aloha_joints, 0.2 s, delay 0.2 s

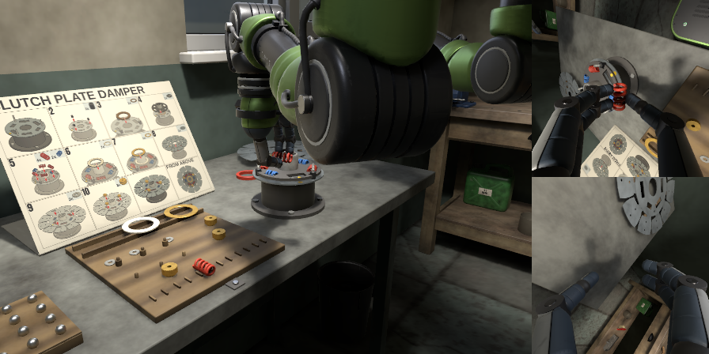R joints 33 -10 118 0 -110 0, 408 -435 149, 52 -33 -79, 66 -43 61, 60, tips 0 -39 145, 12 38 146, -12 38 146. L joints -31 -6 113 -2 -109 -46, 389 -31 144, 14 -59 -80, -18 78 -60, 15, tips 0 15 145, 12 -17 147, -12 -16 147. Torso joints 795. Base. Camera -86 529 347, 64 -70 -32, -74 -67 -1
[-0.543, -0.102, 1.977, -0.039, -1.907, -0.811, 0.12, 0.000, 0.015, 0.145, 0.012, -0.017, 0.147, -0.012, -0.016, 0.147, 0.581, -0.175, 2.059, 0.003, -1.921, -0.006, 0.48, 0.000, -0.039, 0.145, 0.012, 0.038, 0.146, -0.012, 0.038, 0.146, 0.795, 0.000, 0.000, 0.000]

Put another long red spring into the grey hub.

[-0.553, 0.105, 1.793, -0.077, -1.899, -1.560, 0.00, 0.000, 0.009, 0.143, 0.012, -0.011, 0.145, -0.012, -0.009, 0.145, 0.582, -0.176, 2.060, 0.003, -1.921, -0.007, 0.48, 0.000, -0.040, 0.145, 0.012, 0.038, 0.146, -0.012, 0.038, 0.146, 0.795, 0.000, 0.000, 0.000]
